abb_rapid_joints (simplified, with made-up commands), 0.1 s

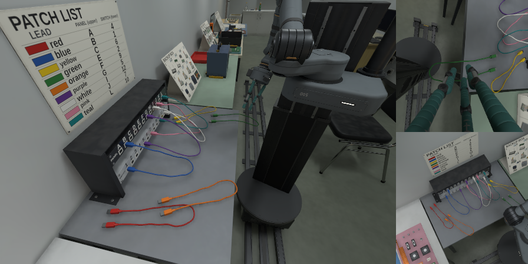R joints 46 116 55 116 -140 -43 112, 1 -257 74, 47 -15 -87, 81 -30 49, 30. Torso joints 823. Base. Camera 843 -49 576, -66 -41 -63, -52 86 -1
MoveAbsJ [45.6,116.1,55.1,116.3,-140.3,-42.9,112.1], v10, fine, tool0;
g_MoveTo 29.9;
Set_torso [823.4];
Set_base [0.0,0.0,0.0];

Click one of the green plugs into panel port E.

MoveAbsJ [37.5,119.8,53.4,122.6,-126.7,-33.9,105.8], v400, fine, tool0;
Set_torso [832.9];
